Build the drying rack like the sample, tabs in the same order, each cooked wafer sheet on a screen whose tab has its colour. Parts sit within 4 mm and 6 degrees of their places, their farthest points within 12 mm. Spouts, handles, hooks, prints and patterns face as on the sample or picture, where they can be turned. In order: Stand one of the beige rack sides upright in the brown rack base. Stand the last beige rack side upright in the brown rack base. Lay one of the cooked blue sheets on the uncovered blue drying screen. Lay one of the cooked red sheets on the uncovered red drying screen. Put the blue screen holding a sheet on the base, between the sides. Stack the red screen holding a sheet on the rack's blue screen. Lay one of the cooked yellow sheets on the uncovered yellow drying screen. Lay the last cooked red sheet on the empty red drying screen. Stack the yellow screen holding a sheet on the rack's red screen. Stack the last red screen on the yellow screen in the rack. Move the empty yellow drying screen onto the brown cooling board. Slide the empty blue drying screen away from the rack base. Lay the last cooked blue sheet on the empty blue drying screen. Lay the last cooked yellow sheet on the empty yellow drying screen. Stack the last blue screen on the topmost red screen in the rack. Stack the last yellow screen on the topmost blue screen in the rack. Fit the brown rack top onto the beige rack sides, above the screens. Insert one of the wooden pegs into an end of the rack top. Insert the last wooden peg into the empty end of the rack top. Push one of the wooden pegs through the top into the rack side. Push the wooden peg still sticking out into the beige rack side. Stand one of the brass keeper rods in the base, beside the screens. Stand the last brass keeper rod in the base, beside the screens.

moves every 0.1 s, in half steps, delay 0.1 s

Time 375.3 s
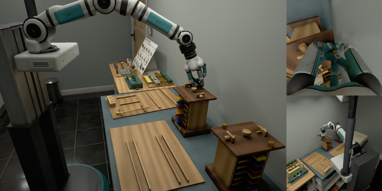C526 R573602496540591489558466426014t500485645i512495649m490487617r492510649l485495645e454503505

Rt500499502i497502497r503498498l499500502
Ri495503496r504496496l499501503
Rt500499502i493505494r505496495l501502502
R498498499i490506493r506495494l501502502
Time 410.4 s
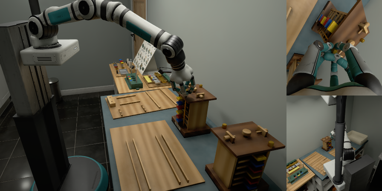C526 R547599467536589529593463500016t500483647i513496648m490486616r492512648l485495646e440508493

Rt500502498i490505493r507494494l502501499
Rt500503497i486504493r509489493l502499501
hold
R497496503498500499500t500499501i496499500r502494500l499499502
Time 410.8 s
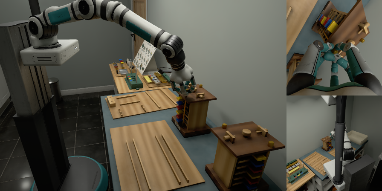C526 R547599467536589528593463500015t500485646i512497647m490486616r492512647l485496646e440508493

R499496504496500500500i494499500r504491499l500499501
R499498504494500500500t500500502i491500498r505490498
R499498504494500500500t500502500i488502496r508487494
R497496503496500500500t500505498i486505492r510487490l503501498
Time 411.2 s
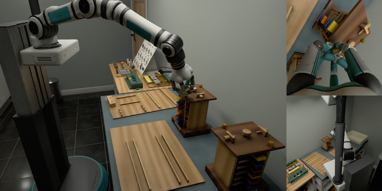C526 R547599467536590525593463501015t500482648i512494650m490486616r491509650l483494648e440506494

R497496503496500500500t500507496i487508491r509493493l504502497
hold
hold
hold
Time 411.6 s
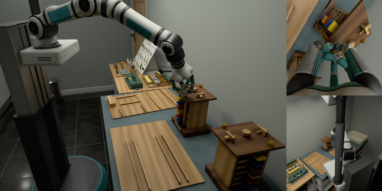C526 R547599467535591523593463502015t500484647i511496648m490486616r491511649l484495647e439505495

R497498501498500499500
R497498503
R497498503496500499500
hold
